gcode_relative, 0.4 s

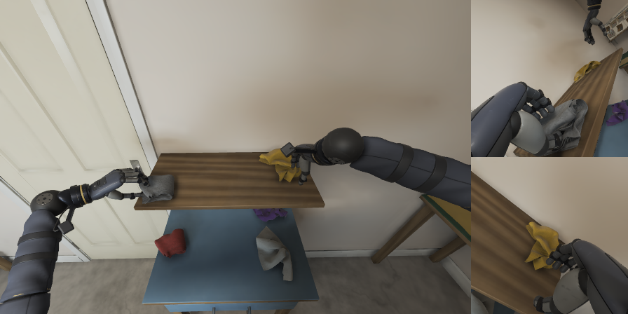R 560 -199 1243, 9 0 -100, 100 1 9, 55, tips 15 12 124, 21 82 125, 4 82 125, -12 82 121, -28 84 109. L 557 318 1170, 42 -56 -71, -38 60 -70, 32, tips 15 -23 124, 21 -70 125, 4 -70 125, -12 -71 122, -28 -73 109. Base. Head 0 38. Camera 136 0 1638, 79 0 -62, 0 -100 0

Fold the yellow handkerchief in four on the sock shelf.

T1 G91 G1 X0.0 Y0.0 Z0.0 A0.0 B0.0 C0.0 S54.8
T2 G91 G1 X-10.3 Y16.3 Z0.9 A0.0 B0.0 C0.0 S32.4
